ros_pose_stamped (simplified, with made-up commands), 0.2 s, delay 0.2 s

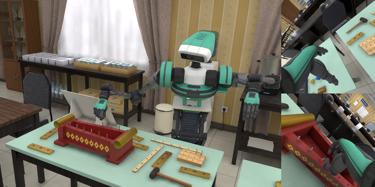R 425 -566 179, 10 -2 -99, 99 -1 10, 6, tips 18 31 106, 18 61 108, 7 44 67, -10 42 59, -22 41 54. L 437 301 320, 0 0 -100, -97 24 0, 96, tips 15 12 123, 21 -106 124, 4 -106 125, -13 -107 122, -28 -104 102. Base. Camera 1902 -36 867, -94 -18 -30, -20 98 4
right_pose: {position: {x: 0.4249, y: -0.5661, z: 0.1790}, orientation: {x: 0.708, y: 0.704, z: 0.030, w: 0.041}}
right_gripper: {position: 0.0063}
right_thumb: {thumb_x: 0.0180, thumb_y: 0.0310, thumb_z: 0.1063}
right_index: {index_x: 0.0184, index_y: 0.0609, index_z: 0.1080}
right_middle: {middle_x: 0.0068, middle_y: 0.0437, middle_z: 0.0675}
right_ring: {ring_x: -0.0101, ring_y: 0.0420, ring_z: 0.0593}
right_little: {little_x: -0.0219, little_y: 0.0412, little_z: 0.0540}
left_pose: {position: {x: 0.4368, y: 0.3005, z: 0.3203}, orientation: {x: 0.615, y: -0.789, z: -0.003, w: 0.000}}
left_gripper: {position: 0.0960}
left_thumb: {thumb_x: 0.0151, thumb_y: 0.0120, thumb_z: 0.1231}
left_index: {index_x: 0.0211, index_y: -0.1057, index_z: 0.1242}
left_middle: {middle_x: 0.0040, middle_y: -0.1062, middle_z: 0.1253}
left_ring: {ring_x: -0.0125, ring_y: -0.1069, ring_z: 0.1215}
left_little: {little_x: -0.0281, little_y: -0.1044, little_z: 0.1022}
base: {forward: 0.0000, left: 0.0000, turn_left: 0.000}

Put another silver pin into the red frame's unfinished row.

right_pose: {position: {x: 0.4249, y: -0.5670, z: 0.1997}, orientation: {x: 0.708, y: 0.704, z: 0.031, w: 0.040}}
right_gripper: {position: 0.0066}
right_thumb: {thumb_x: 0.0181, thumb_y: 0.0315, thumb_z: 0.1063}
right_index: {index_x: 0.0181, index_y: 0.0624, index_z: 0.1081}
right_middle: {middle_x: 0.0058, middle_y: 0.0437, middle_z: 0.0735}
right_ring: {ring_x: -0.0101, ring_y: 0.0418, ring_z: 0.0626}
right_little: {little_x: -0.0213, little_y: 0.0391, little_z: 0.0587}
left_pose: {position: {x: 0.4369, y: 0.3005, z: 0.3203}, orientation: {x: 0.615, y: -0.789, z: -0.003, w: 0.000}}
base: {forward: 0.0001, left: 0.0001, turn_left: 0.000}
